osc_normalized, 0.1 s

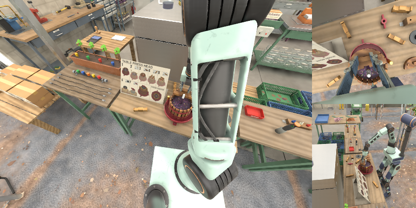R 507 11 1002, 22 -5 -97, -21 -98 0, 40. Base. Camera -9 145 1540, 56 8 -82, 14 -99 0

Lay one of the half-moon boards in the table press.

[-0.004, 0.000, -0.012, 0.000, 0.000, 0.000, 0.56, 0.000, 0.000, 0.000]
